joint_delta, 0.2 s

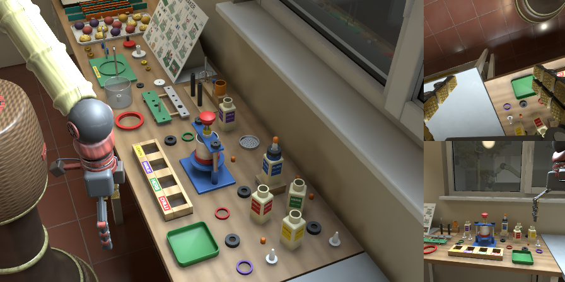R joints 51 28 17 80 0 54 -51, 439 -511 1149, 0 0 -100, 0 100 0, 132. Torso joints 378. Base. Camera 561 -1274 2001, 10 76 -64, 99 -12 1

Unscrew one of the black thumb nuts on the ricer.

R498504499496499502503500 B521500500
